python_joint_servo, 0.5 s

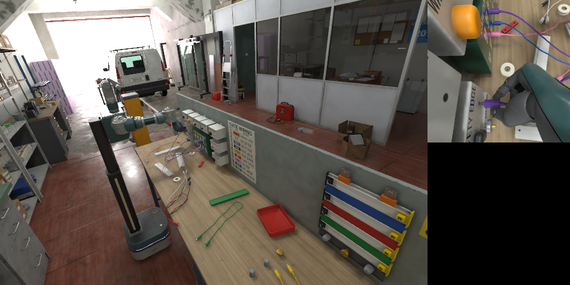R joints 90 13 -100 93 -115 101 23, 577 20 1059, 62 17 -77, -24 -89 -39, 2, tips 11 35 124, 16 59 126, 7 45 62, -11 43 55, -22 42 50. Torso joints 800. Base. Camera 2 -1700 1763, 40 81 -44, 86 -49 -11
arm.servo_j([1.577, 0.219, -1.750, 1.628, -2.010, 1.756, 0.397])
arm.gripper.move(0.002)
arm.move_thumb(0.011, 0.035, 0.124)
arm.move_index(0.016, 0.059, 0.126)
arm.move_middle(0.007, 0.045, 0.062)
arm.move_ring(-0.011, 0.043, 0.055)
arm.move_little(-0.022, 0.042, 0.050)
torso.move(0.800)
base.move(0.000, 0.000, 0.000)

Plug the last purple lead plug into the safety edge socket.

arm.servo_j([1.575, 0.213, -1.748, 1.605, -2.005, 1.753, 0.386])
arm.gripper.move(0.000)
arm.move_thumb(0.014, 0.045, 0.121)
arm.move_index(0.017, 0.048, 0.122)
arm.move_middle(0.007, 0.045, 0.063)
arm.move_ring(-0.011, 0.043, 0.056)
arm.move_little(-0.021, 0.042, 0.051)
